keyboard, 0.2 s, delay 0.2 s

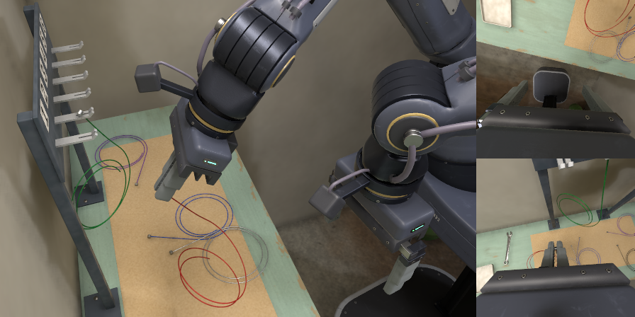R -98 415 373, -52 85 -11, -21 0 98, 5. L 158 457 309, 0 100 0, -46 0 89, 110. Camera 671, 0 69 72, 100 0 0

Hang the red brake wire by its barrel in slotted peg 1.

R> a15 r40 w4 k2 q2 j7 x5
